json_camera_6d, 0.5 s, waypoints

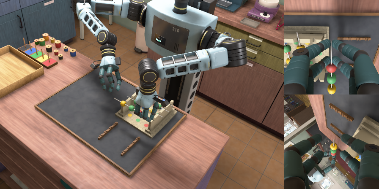R -130 -30 1198, 11 97 -23, 38 17 91, 33, tips 19 -25 131, 19 24 131, -19 24 131, -19 -24 131. L 17 84 1118, -2 75 67, -61 52 -60, 0, tips 19 7 131, 19 -9 131, -19 -8 131, -19 7 131. Base. Camera 949, 8 -74 -67
{"right": {"position": [-0.130, -0.030, 1.198], "rotation": [-0.920, 0.185, 0.346, 0.376, 0.172, 0.910], "gripper": 0.033, "thumb": [0.019, -0.025, 0.131], "index": [0.019, 0.024, 0.131], "middle": [-0.019, 0.024, 0.131], "ring": [-0.019, -0.024, 0.131]}, "left": {"position": [0.017, 0.084, 1.118], "rotation": [0.793, 0.417, -0.444, -0.608, 0.519, -0.600], "gripper": 0.000, "thumb": [0.019, 0.007, 0.131], "index": [0.019, -0.009, 0.131], "middle": [-0.019, -0.008, 0.131], "ring": [-0.019, 0.007, 0.131]}, "base": [0.000, 0.000, 0.000]}

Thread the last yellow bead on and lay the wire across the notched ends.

{"right": {"position": [-0.160, -0.065, 1.217], "rotation": [-0.920, 0.185, 0.346, 0.377, 0.168, 0.911], "gripper": 0.033, "thumb": [0.019, -0.025, 0.131], "index": [0.019, 0.024, 0.131], "middle": [-0.019, 0.024, 0.131], "ring": [-0.019, -0.024, 0.131]}, "left": {"position": [0.040, 0.090, 1.168], "rotation": [0.787, 0.431, -0.443, -0.608, 0.665, -0.433], "gripper": 0.000, "thumb": [0.019, 0.003, 0.130], "index": [0.019, -0.002, 0.129], "middle": [-0.019, -0.002, 0.128], "ring": [-0.019, 0.002, 0.129]}, "base": [0.000, 0.000, 0.000]}
